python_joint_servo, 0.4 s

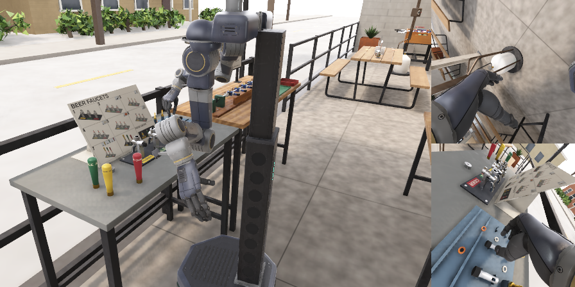R joints 61 55 -70 42 94 -84 -105, 478 -395 70, 2 7 -100, 23 97 8, 15, tips 15 26 124, 15 68 126, 6 43 74, -10 40 66, -21 39 59. L joints -1 1 91 114 -31 -100 -27, -29 461 139, -59 -43 -69, 5 -87 49, 96, tips 15 12 123, 21 -106 124, 4 -106 125, -13 -107 122, -28 -104 102. Torso joints 734. Base. Camera -269 1202 682, 26 -87 -42, -96 -30 3
right.servo_j([1.071, 0.964, -1.224, 0.734, 1.638, -1.473, -1.826])
right.gripper.move(0.015)
right.move_thumb(0.015, 0.026, 0.124)
right.move_index(0.015, 0.068, 0.126)
right.move_middle(0.006, 0.043, 0.074)
right.move_ring(-0.010, 0.040, 0.066)
right.move_little(-0.021, 0.039, 0.059)
left.servo_j([-0.016, 0.018, 1.584, 1.992, -0.547, -1.751, -0.479])
left.gripper.move(0.096)
left.move_thumb(0.015, 0.012, 0.123)
left.move_index(0.021, -0.106, 0.124)
left.move_middle(0.004, -0.106, 0.125)
left.move_ring(-0.013, -0.107, 0.122)
left.move_little(-0.028, -0.104, 0.102)
torso.move(0.734)
base.move(0.000, 0.000, 0.000)

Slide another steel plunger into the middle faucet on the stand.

right.servo_j([1.014, 0.986, -1.198, 0.592, 1.649, -1.475, -1.918])
right.move_index(0.015, 0.067, 0.126)
right.move_middle(0.006, 0.043, 0.073)
